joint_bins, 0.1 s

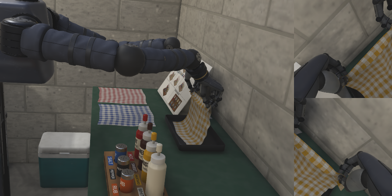R joints 85 18 -91 61 63 -51 40, 738 -75 179, 6 1 -100, 97 22 6, 0, tips 16 44 122, 23 56 125, 6 56 124, -10 43 56, -22 42 51. L joints 64 20 -52 67 40 -67 24, 728 126 175, 5 -2 -100, -98 21 -6, 0, tips 17 -45 122, 21 -59 125, 4 -57 125, -13 -54 121, -28 -56 109. Torso joints 784. Base. Camera 300 -1231 605, 15 93 -33, 99 -13 9

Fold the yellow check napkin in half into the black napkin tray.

127 126 128 123 129 130 125 0 128 128 128 128 128 128 128 128 128 128 128 128 128 128 128 128 127 128 124 128 131 126 0 128 128 128 128 128 128 128 128 128 128 128 128 128 128 128 128 128 128 128
